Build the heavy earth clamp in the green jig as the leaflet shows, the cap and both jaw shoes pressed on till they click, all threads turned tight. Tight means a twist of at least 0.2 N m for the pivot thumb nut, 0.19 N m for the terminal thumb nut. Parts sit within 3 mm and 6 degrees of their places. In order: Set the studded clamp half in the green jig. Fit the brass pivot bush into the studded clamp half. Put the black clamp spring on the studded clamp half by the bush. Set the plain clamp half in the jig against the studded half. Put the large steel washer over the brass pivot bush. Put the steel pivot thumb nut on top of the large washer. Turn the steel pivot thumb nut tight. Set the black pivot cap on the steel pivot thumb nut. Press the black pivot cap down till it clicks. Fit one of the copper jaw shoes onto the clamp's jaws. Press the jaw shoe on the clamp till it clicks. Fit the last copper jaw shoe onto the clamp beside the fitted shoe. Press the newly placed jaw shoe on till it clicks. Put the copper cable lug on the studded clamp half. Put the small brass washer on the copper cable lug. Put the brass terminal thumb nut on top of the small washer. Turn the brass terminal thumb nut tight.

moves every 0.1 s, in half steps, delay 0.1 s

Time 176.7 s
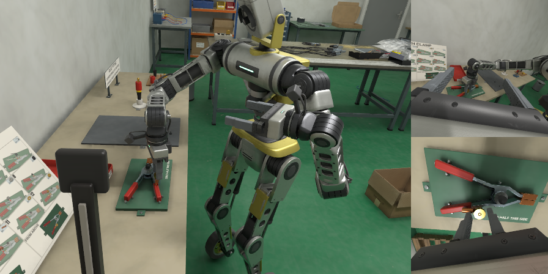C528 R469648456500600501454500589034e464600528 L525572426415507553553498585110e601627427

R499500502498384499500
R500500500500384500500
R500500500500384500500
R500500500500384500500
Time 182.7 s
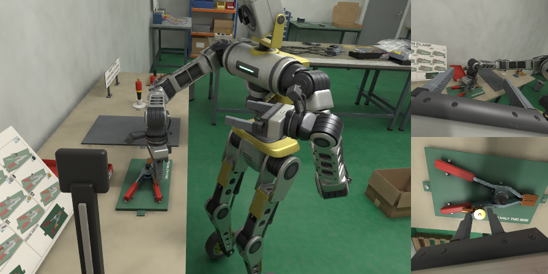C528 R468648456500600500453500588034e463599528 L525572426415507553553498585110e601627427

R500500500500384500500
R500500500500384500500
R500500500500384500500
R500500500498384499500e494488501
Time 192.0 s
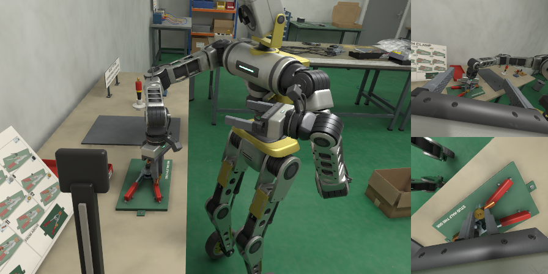C528 R468648456500600500453500412022e459589528 L525572426415507553553498585110e601627427

R501502496500612500500
R501502496497612500500
R500502497497610500500e506522505
R500502497500610500500
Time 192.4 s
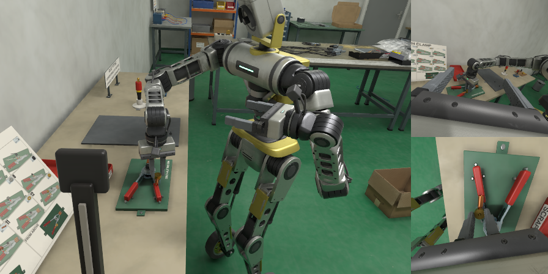C528 R468648456500600500401500486022e460593528 L525572426415507553553498585110e601627427

R500502497500610500500
R500502497500610500500
R500502497500612500500
R500502497499604502500
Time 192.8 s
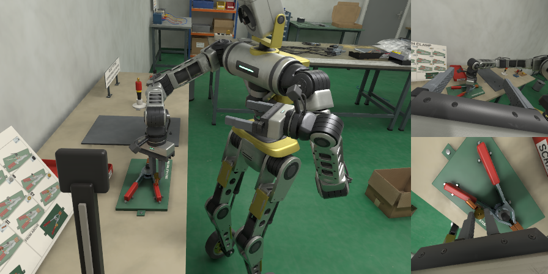C528 R468648456500600500417500555022e462595528 L525572426415507553553498585110e601627427

R500502497499564502500
R500502497500522500500
R500502497498504499500
hold
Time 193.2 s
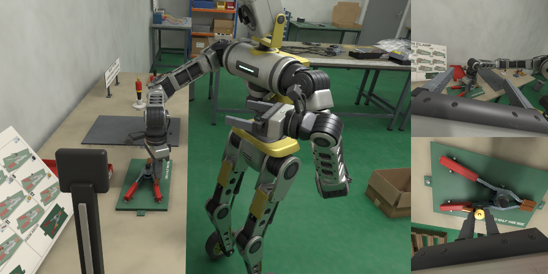C528 R468648456500600500454500589022e463597528 L525572426415507553553498585110e601627427

hold
R500502497499512502500
R500502497499526502500
R500502497500532500500
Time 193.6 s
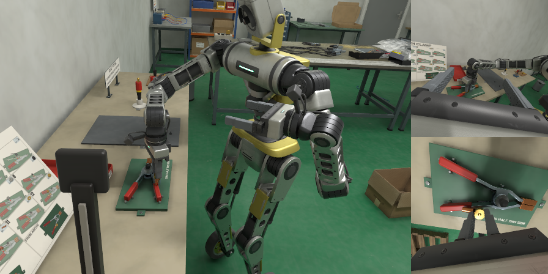C528 R468648456500600500458500591022e463598528 L525572426415507553553498585110e601627427

R500502497500532500500
R500502497500532500500e507512500
R500502497499532502500
R500502497499534502500
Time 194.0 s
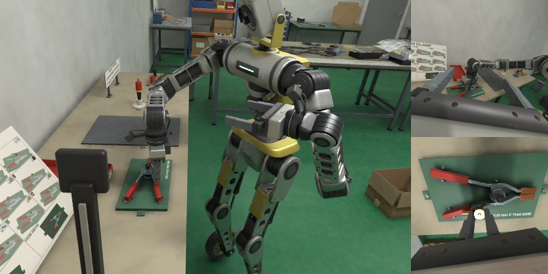C528 R468648456500600500484500599022e464600528 L525572426415507553553498585110e601627427

R500502497498532499500
R500502497498524499500
R500500497500516500500
R500500497500514500500
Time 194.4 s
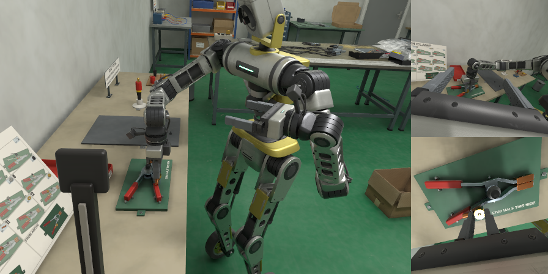C528 R468648456501600500502500600022e464601528 L525572426415507553553498585110e601627427

R500500500500498500500
hold
hold
hold
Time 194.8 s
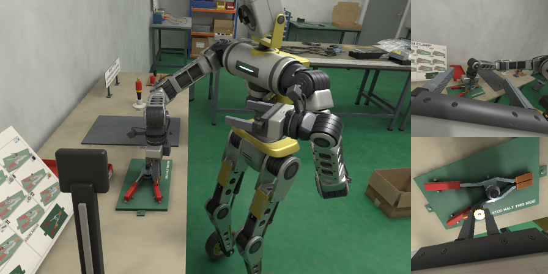C528 R468648456500600500504500600022e464601528 L525572426415507553553498585110e601627427

hold
R500500500500500500522
hold
hold
hold
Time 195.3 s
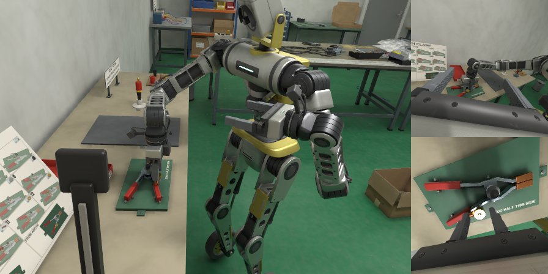C528 R468648456500600500504500600044e464601528 L525572426415507553553498585110e601627427

R500498500
R500484500
R499466502499498502500
R495446506495498504500
R492432514487498508500
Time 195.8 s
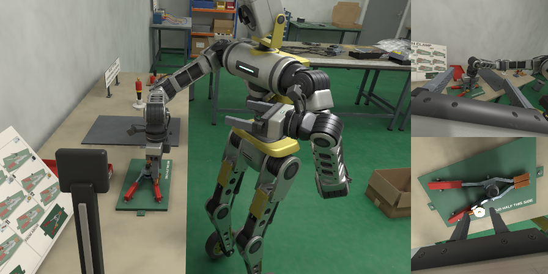C528 R468644456500600500503500600044e464599528 L525572426415507553553498585110e601627427

R485436526476494515500
R481450536470492520500
R481466536473492520500
R486478529477494518500
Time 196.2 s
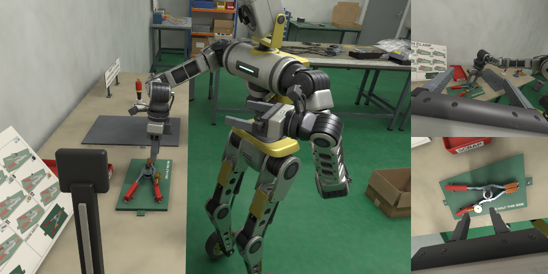C528 R465631462490598483498516599044e458597539 L525572426415507553553498585110e601627427

R490488520483496512500
R493494512491496508500
R496498505
R499500502500500500500
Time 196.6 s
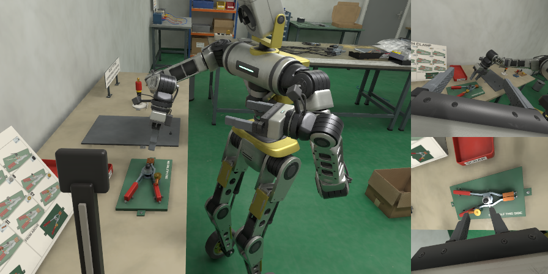C528 R462627467481593470492529595044e455598550 L525572426415507553553498585110e601627427

hold
hold
hold
hold
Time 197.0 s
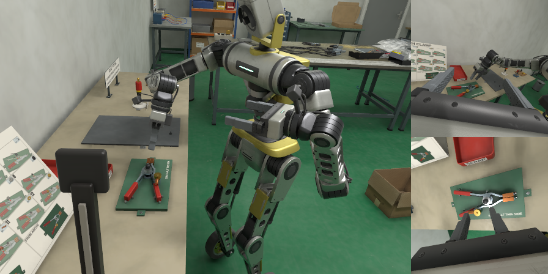C528 R462627467481593470492529595044e455598550 L525572426415507553553498585110e601627427

hold
hold
hold
hold
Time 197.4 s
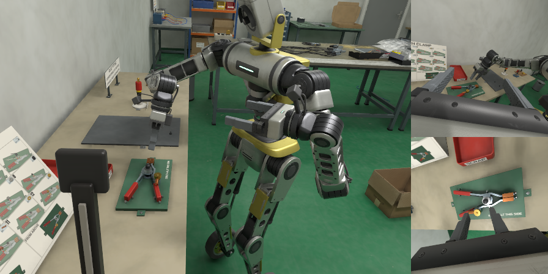C528 R462628467481593470492529595044e455598550 L525572426415507553553498585110e601627427

done
